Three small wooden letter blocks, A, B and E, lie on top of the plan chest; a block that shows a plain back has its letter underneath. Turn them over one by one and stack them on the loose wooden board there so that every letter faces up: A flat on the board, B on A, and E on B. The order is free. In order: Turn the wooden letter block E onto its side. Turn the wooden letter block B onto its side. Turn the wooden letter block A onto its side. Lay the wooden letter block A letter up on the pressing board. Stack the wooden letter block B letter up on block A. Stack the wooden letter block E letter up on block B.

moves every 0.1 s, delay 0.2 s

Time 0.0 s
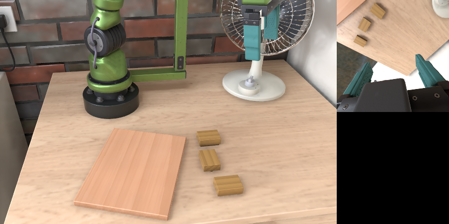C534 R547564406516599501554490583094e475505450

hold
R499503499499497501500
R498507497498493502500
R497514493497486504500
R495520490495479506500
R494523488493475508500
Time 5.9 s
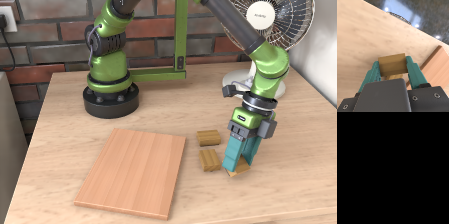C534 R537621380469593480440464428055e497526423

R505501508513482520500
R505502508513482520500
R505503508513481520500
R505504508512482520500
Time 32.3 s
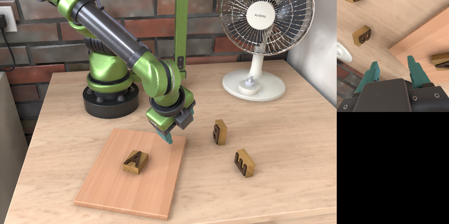C534 R507612402518587546439546435062e437525410

R521501512483480485500e497495507
R521502513483481486500e498496505
R521503513483481486500
R521503512483481485500
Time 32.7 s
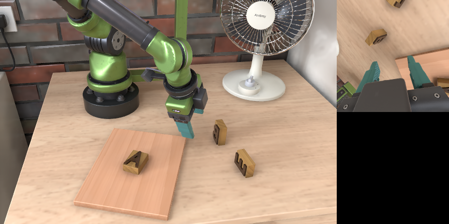C534 R516613408526592528473535410062e436523412

R521504512483481485500
R520504512484482486500
R515503509487486489500
R510502506491491493500
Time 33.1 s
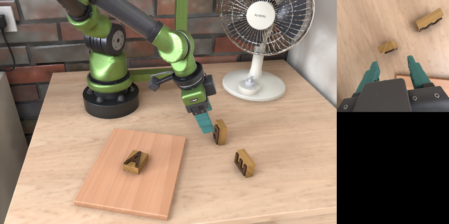C534 R527615414542590513510509401062e437522413

R505501503496495496500
hold
hold
hold
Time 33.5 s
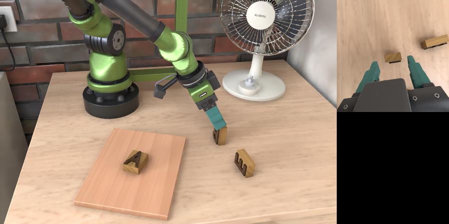C534 R529615416548587509520500402062e438521414

R501506500
R503512499
R503516500
R503517500
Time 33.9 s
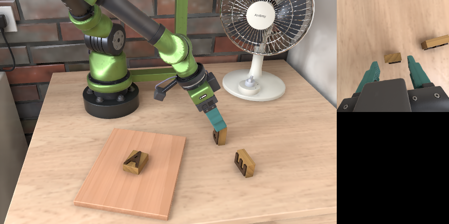C534 R530618416547587510520500402062e440521413

R503515501
R502512500500500501460
R501508500500500501460
R501504500500500500460
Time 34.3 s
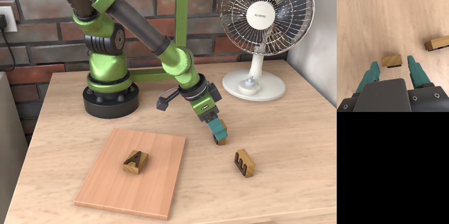C534 R531625416547588510520500402062e447522411

R501502500
R500501500500500500460
R500500500500500500460
hold
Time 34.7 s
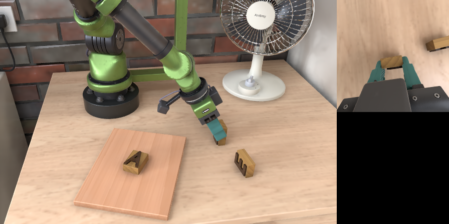C534 R532626416547588510520500402039e448522410

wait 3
R500496500
R499491500501501500500
R496487498503504502500
R493486496506507505500
R487488492511512509500
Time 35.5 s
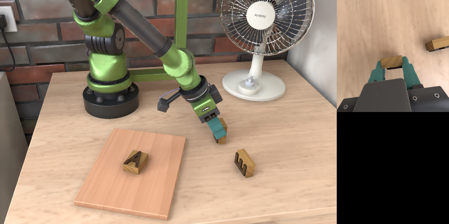C534 R531623416547588510518502402039e445522411

R481490489515517513500
R479491489517519514500
R479492489517520514500e493504498
R478494488517520515500
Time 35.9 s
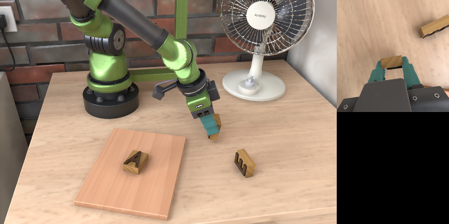C534 R523617411534592520491524403039e439523411

R478494488517519515500
R479494488517519514500
R479495488517520514500
R478496489517520515500
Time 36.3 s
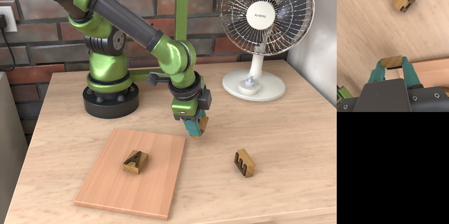C534 R515615407523591533461540417039e438524410

R478497489517519515500
R478498488518519514500
R479499488517519514500
R479500488517520515500
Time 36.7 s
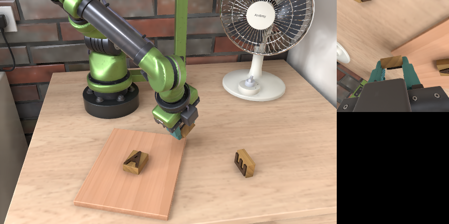C534 R504613401516583554427547450039e438527407

R478501488517520515500e496514489
R478502489517519514500
R478502489517519514500
R478503488517519515500
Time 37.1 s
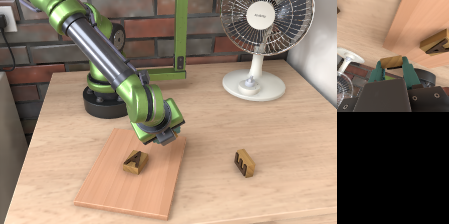C534 R495613396518572567409538483039e437533403

R478504488517519515500
R479504489517519514500
R481504489516518513500
R486505492512513510500
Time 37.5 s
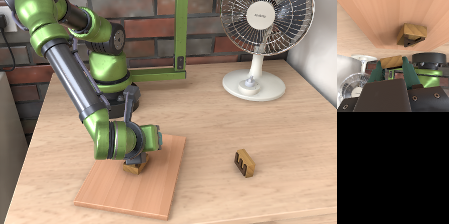C534 R486614391525557578403516519039e435539399

R491507496507508506500
R496506498
R499504499
R500502500500500500500
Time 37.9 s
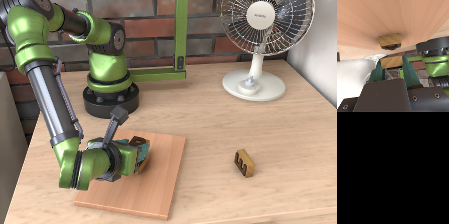C534 R480617388533548581407500537039e433543397

hold
hold
R500501500
R499503500
R499504500
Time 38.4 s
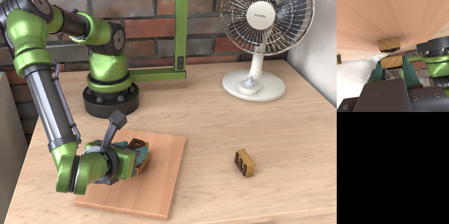C534 R480618388533548581407500537039e433544397

R499504500
R500504500
R500503500
hold
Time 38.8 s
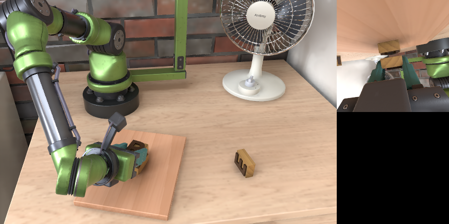C534 R480619388533548581407500537039e433545396

hold
hold
R500500500500500500523
hold
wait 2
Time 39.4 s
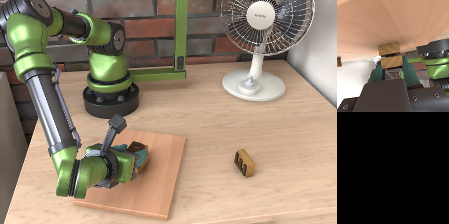C534 R480620388533548581407500537044e433545396

hold
hold
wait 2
R499494498
R499487496
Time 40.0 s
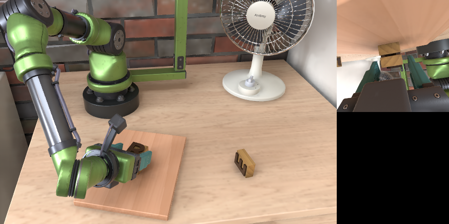C534 R480620388533548581407500537062e433545396

R498476493e498491506
R498467492499499499500e498488508
R503467492495495496500
R509474493491490492516
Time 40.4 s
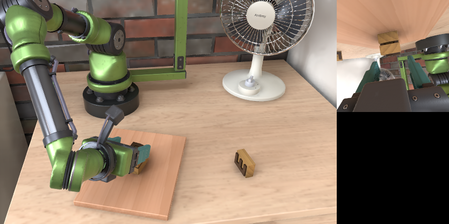C534 R479610385533548581407501537062e433541398

R516487497488485488500
R522498500485482486500
R525505501484481485500
R525507502483481485500
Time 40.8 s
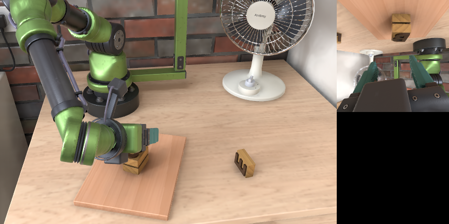C534 R486603384525558577403521515078e436537400

R525508502483481485500
R525507502483480484500
R524507502483481484500e501499501
R524507502484481485500
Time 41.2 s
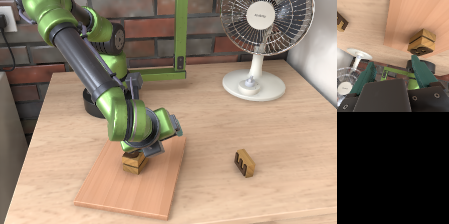C534 R497607384518572567412543478078e440535400

R524508502484481485500
R525508502483481484500
R524507501483481484500
R524507502483481485500
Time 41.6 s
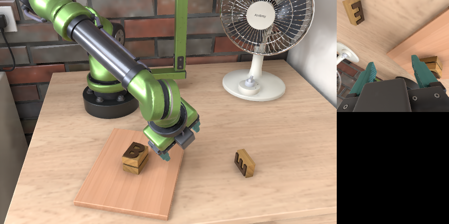C534 R509610385519584550440551438078e440534401

R524507502483481485500
R524507502483481484500
R524508502484482484500e494507496
R525507501484482485500e495509495
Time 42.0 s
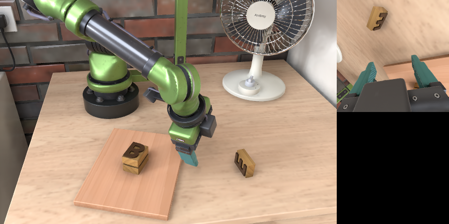C534 R520614386528590534473541413078e440534401

R525507501483481485500
R524507502483481484500
R524508503484481484500
R523507502484482485500
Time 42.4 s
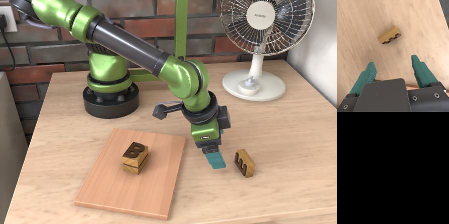C534 R529617387539589522504523403078e438538398

R518505502487486489500
R512503501492491493500
R506502500496495496500
hold
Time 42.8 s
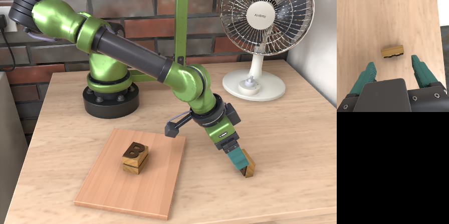C534 R538619388550585515527501404078e438542396

R500500500
hold
R500501500
R502506500
R505511501501501500500
R507515502
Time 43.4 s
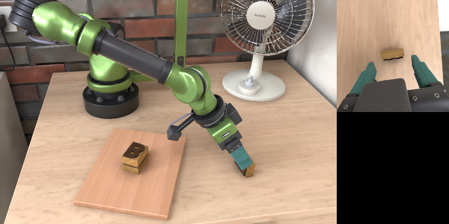C534 R538620388551585515529500404078e439543395

R507517502
R506516502
R506513502500500500460
R504508501500500501460
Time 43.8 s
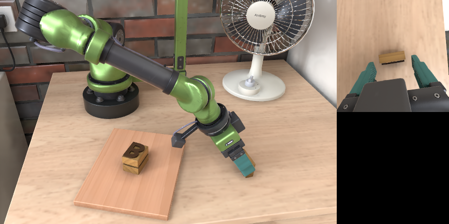C534 R541627388551585516528501404078e443546393

R502504501499500500460
R500502500499500500460
R500501500500500500460
R500500500500500500490
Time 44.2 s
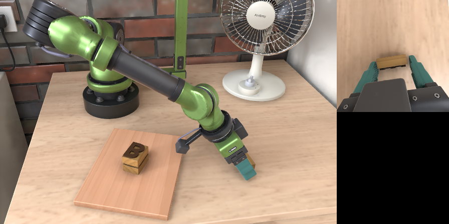C534 R543630389551585515528500404056e445547392

R500500500500500500490
R500500500500500500490
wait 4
R500496500
R499491500500500501500
R493487500501502505500
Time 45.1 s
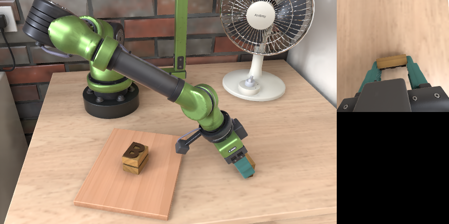C534 R543630389551585515528500404055e444546392

R486484500501503510500e501482509
R476485500501505517500
R467488500501508524500
R463489500501509528500
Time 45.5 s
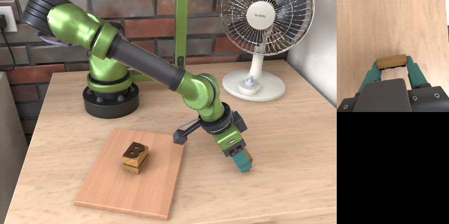C534 R538624389542590514524504403055e445538397

R461488500502509529500
R460488500502510529500
R461488500501510529500
R461488500501509529500e523493508
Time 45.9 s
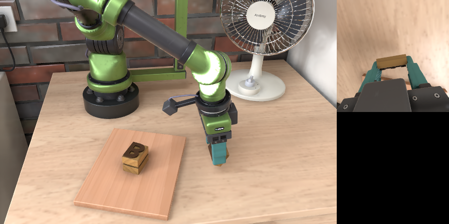C534 R519618389499599513504514401055e455526405

R461489500502509529500e521498504
R461489500502509529500e522500502
R460488499501509529500e522502501
R460488499501509529500
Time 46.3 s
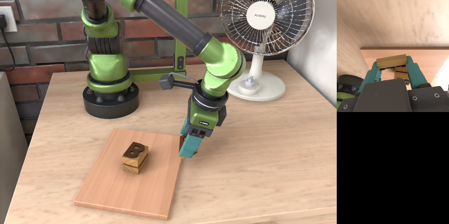C534 R502613389460590519484514402055e464524408

R461489500502509529500
R464492500502508528500
R468496500501507524500
R478504500501505516500
